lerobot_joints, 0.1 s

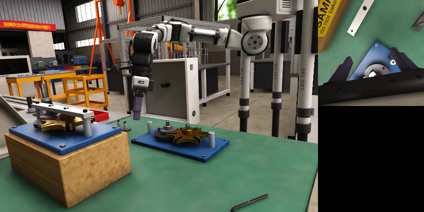R joints 46 103 -100 98 91 -75 -107, 808 6 913, 19 -6 -98, -35 -94 -1, 92. Torso joints 637. Base. Camera 1079 691 1091, -45 -87 -22, -88 47 -7
{"j1.pos": 45.9, "j2.pos": 103.4, "j3.pos": -99.8, "j4.pos": 98.0, "j5.pos": 90.9, "j6.pos": -74.6, "j7.pos": -107.0, "grip.pos": 84, "t1.pos": 637.1, "forward.pos": 0.0, "left.pos": 0.0, "turn_left.pos": 0.0}

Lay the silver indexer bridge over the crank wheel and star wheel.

{"j1.pos": 42.0, "j2.pos": 101.9, "j3.pos": -101.5, "j4.pos": 83.8, "j5.pos": 95.0, "j6.pos": -78.0, "j7.pos": -102.8, "grip.pos": 84, "t1.pos": 637.0, "forward.pos": -0.2, "left.pos": 0.0, "turn_left.pos": 0.0}
